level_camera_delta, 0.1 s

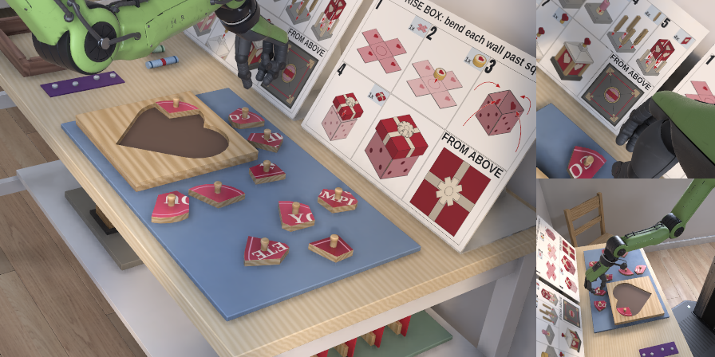R 40 687 1385, 0 100 0, 74 0 67, 20, tips 15 29 124, 24 64 125, 6 64 125, -10 40 66. Base. Camera 795, 5 54 84, 100 -9 0

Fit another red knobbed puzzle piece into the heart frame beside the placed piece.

R498506502504509505499t500500500i500500500m500500500r500500500
